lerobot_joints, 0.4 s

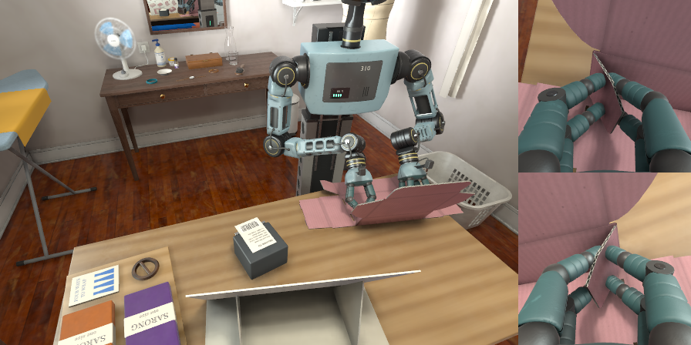R joints 3 8 -48 118 -27 -81 147, 450 -28 836, 74 1 -67, -11 -98 -13, 0, tips 18 -6 132, 19 8 130, -19 8 129, -19 -5 131. L joints -3 34 -37 132 -12 -77 153, 443 159 838, 74 4 -68, 17 -98 13, 0, tips 18 7 132, 19 -6 131, -19 -6 129, -19 7 131. Torso joints 676. Base. Camera 1134 -413 1520, -80 6 -60, 9 100 -2
{"right_j1.pos": 2.8, "right_j2.pos": 8.5, "right_j3.pos": -48.3, "right_j4.pos": 117.9, "right_j5.pos": -27.2, "right_j6.pos": -80.7, "right_j7.pos": 147.1, "right_grip.pos": 0, "right_thumb_x.pos": 18.1, "right_thumb_y.pos": -5.8, "right_thumb_z.pos": 131.6, "right_index_x.pos": 18.6, "right_index_y.pos": 7.7, "right_index_z.pos": 130.2, "right_middle_x.pos": -18.6, "right_middle_y.pos": 7.7, "right_middle_z.pos": 128.9, "right_ring_x.pos": -18.6, "right_ring_y.pos": -5.1, "right_ring_z.pos": 131.0, "left_j1.pos": -3.0, "left_j2.pos": 33.8, "left_j3.pos": -36.9, "left_j4.pos": 132.4, "left_j5.pos": -12.2, "left_j6.pos": -76.8, "left_j7.pos": 153.0, "left_grip.pos": 0, "left_thumb_x.pos": 18.3, "left_thumb_y.pos": 7.3, "left_thumb_z.pos": 132.1, "left_index_x.pos": 18.6, "left_index_y.pos": -6.1, "left_index_z.pos": 130.6, "left_middle_x.pos": -18.6, "left_middle_y.pos": -6.1, "left_middle_z.pos": 129.5, "left_ring_x.pos": -18.6, "left_ring_y.pos": 7.3, "left_ring_z.pos": 130.9, "t1.pos": 676.2, "forward.pos": 0.0, "left.pos": 0.0, "turn_left.pos": 0.0}

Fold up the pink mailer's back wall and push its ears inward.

{"right_j1.pos": 1.6, "right_j2.pos": 15.6, "right_j3.pos": -44.5, "right_j4.pos": 123.0, "right_j5.pos": -14.4, "right_j6.pos": -73.9, "right_j7.pos": 141.1, "right_grip.pos": 0, "right_thumb_x.pos": 18.0, "right_thumb_y.pos": 14.3, "right_thumb_z.pos": 119.8, "right_index_x.pos": 18.6, "right_index_y.pos": -23.3, "right_index_z.pos": 110.2, "right_middle_x.pos": -17.6, "right_middle_y.pos": -16.7, "right_middle_z.pos": 115.9, "right_ring_x.pos": -18.6, "right_ring_y.pos": 29.9, "right_ring_z.pos": 102.0, "left_j1.pos": -6.1, "left_j2.pos": 43.1, "left_j3.pos": -31.2, "left_j4.pos": 134.5, "left_j5.pos": 1.1, "left_j6.pos": -65.2, "left_j7.pos": 149.6, "left_grip.pos": 0, "left_thumb_x.pos": 18.3, "left_thumb_y.pos": -15.2, "left_thumb_z.pos": 119.7, "left_index_x.pos": 19.6, "left_index_y.pos": 24.9, "left_index_z.pos": 109.6, "left_middle_x.pos": -17.6, "left_middle_y.pos": 18.7, "left_middle_z.pos": 116.2, "left_ring_x.pos": -17.6, "left_ring_y.pos": -26.6, "left_ring_z.pos": 103.9, "t1.pos": 676.3, "forward.pos": 0.0, "left.pos": 0.1, "turn_left.pos": 0.0}
